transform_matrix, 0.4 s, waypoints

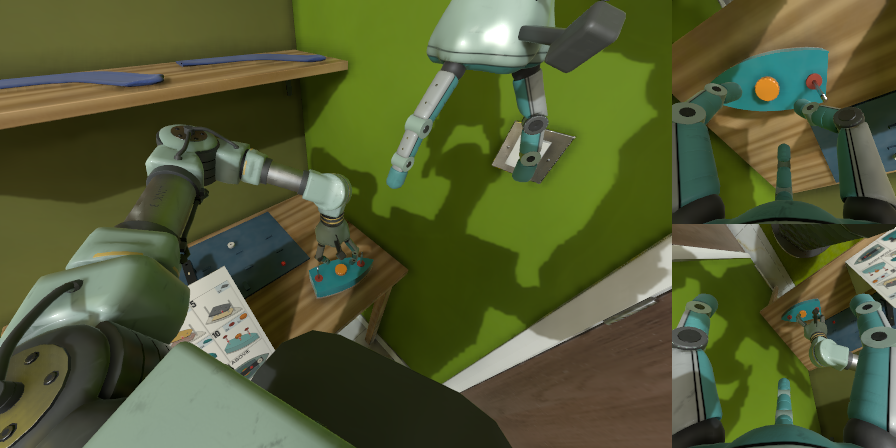R 383 25 537, 0 0 -100, 0 100 0, 142, tips 0 -82 147, 71 41 147, -71 41 147. L 469 221 129, 0 0 -100, -93 36 0, 75, tips 0 21 147, 50 -29 147, -50 -29 147. Base. Camera 100 39 666, 65 30 -70, 42 -91 0
right matrix: -1.000 0.002 -0.002 0.383 0.002 1.000 -0.001 0.025 0.002 -0.001 -1.000 0.537; gripper: 0.142; thumb: 0.000 -0.082 0.147; index: 0.071 0.041 0.147; middle: -0.071 0.041 0.147
left matrix: -0.358 -0.934 -0.003 0.469 -0.934 0.358 0.001 0.221 0.000 0.004 -1.000 0.129; gripper: 0.075; thumb: 0.000 0.021 0.147; index: 0.050 -0.029 0.147; middle: -0.050 -0.029 0.147
base: 0.000 0.000 0.000

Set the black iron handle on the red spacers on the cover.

right matrix: -1.000 0.002 -0.001 0.383 0.002 1.000 -0.001 0.024 0.001 -0.001 -1.000 0.537
left matrix: -0.358 -0.934 -0.003 0.469 -0.934 0.358 0.002 0.220 0.000 0.004 -1.000 0.129; index: 0.050 -0.029 0.146; middle: -0.050 -0.029 0.146
base: 0.007 -0.034 0.203
